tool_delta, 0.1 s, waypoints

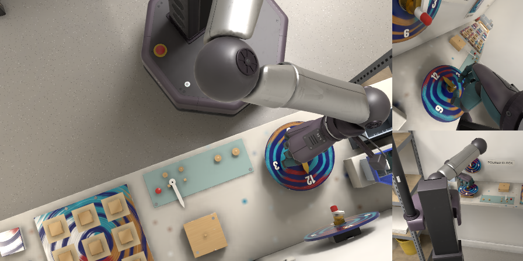R 242 1244 106, 1 100 0, -87 0 -49, 10, tips 17 29 106, 17 65 108, 6 43 74, -10 40 66, -21 39 60. Base. Camera 1320, 1 99 13, 100 -1 0

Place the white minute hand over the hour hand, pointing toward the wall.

R500500487499500500500t500499500i500499500m500500500r500500500l500500500 B500500500
